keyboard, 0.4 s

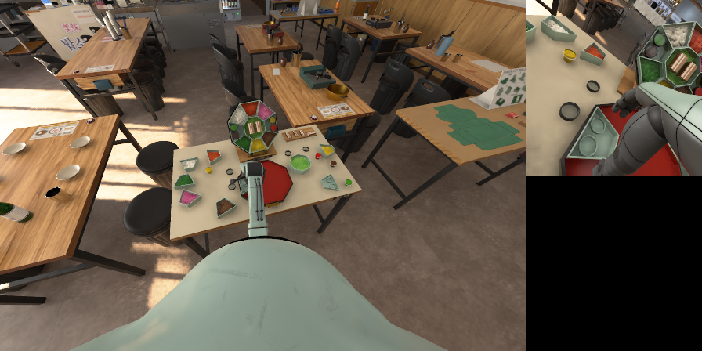R -89 804 566, 0 100 0, -26 0 96, 101, tips 19 -4 149, 30 116 150, 8 116 150, -13 48 79. Base. Head 1 53. Camera 1679, 0 80 60, 100 0 0

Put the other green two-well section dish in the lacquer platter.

> d64 r11 s18 z14 thumb -1 -5 -1 index 0 5 0 middle 0 5 0
